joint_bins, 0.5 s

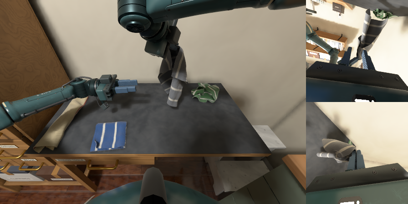R joints 127 7 -108 92 72 -101 20, 539 -68 1154, 70 -48 -53, 44 -29 85, 2. L joints 69 48 -82 85 -2 56 -102, 502 74 1021, -3 -100 8, 100 -3 -2, 32. Torso joints 355. Base. Head 0 42. Camera 113 0 1289, 74 0 -67, 0 -100 0

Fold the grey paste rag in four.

128 128 128 128 128 128 128 10 121 86 134 92 145 148 114 60 127 128 128 128 128 128
